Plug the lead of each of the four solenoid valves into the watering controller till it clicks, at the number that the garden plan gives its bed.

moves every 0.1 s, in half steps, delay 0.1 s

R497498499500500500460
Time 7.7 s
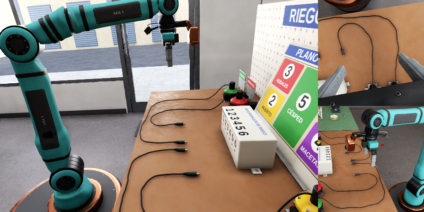C524 R508548478500600500498500600110

R498500488499500498460
R497504470499502498460
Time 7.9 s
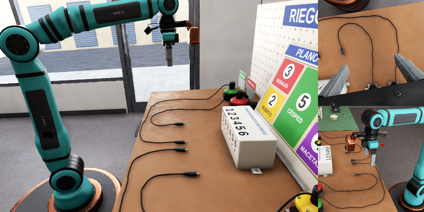C524 R508548478500600500498500600085

R496512440500504494460
R495518411499506492475
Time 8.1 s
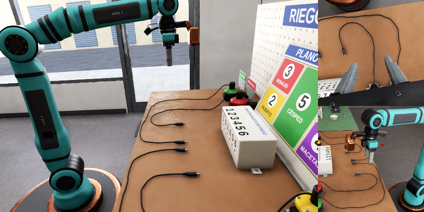C524 R508549475501600500499500600045

R497526390498508488500
R496528382497508484500
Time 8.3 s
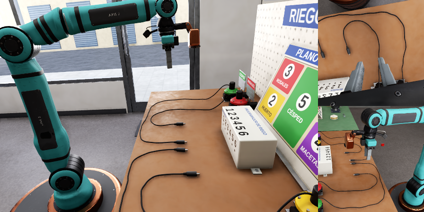C524 R507551467503600500501500600031

R497532377498510482500
R495532378498512480500
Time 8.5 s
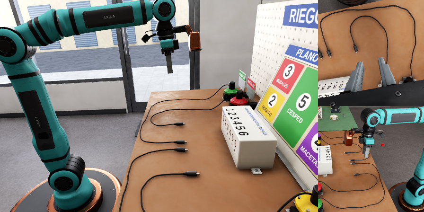C524 R507554457508600499503500600031

R497532377498512480500
R497534377496512480500
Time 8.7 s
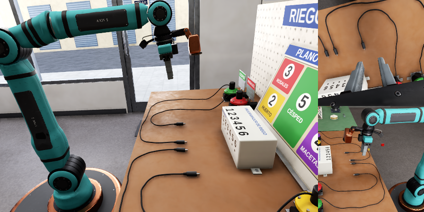C524 R507557446514599499507500600031

R497536377496512480500
R495540380496514480500
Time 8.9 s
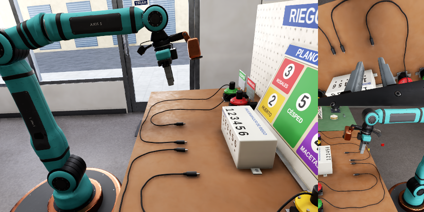C524 R507560436519598498511500599031

R496542382496512480500
R496544382496512482500
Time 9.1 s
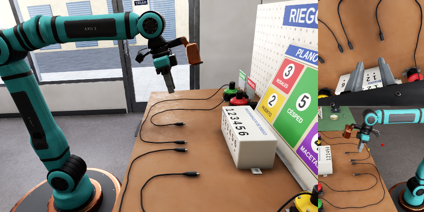C524 R507563425524597497515500599031

R497550384495510485500
R498558387496508489500
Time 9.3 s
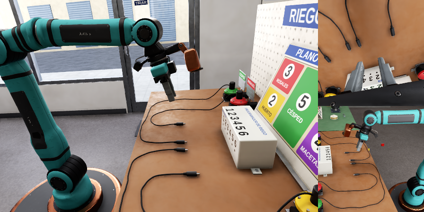C524 R507567415529595495518499598031

R495562399498504492500
R496566415
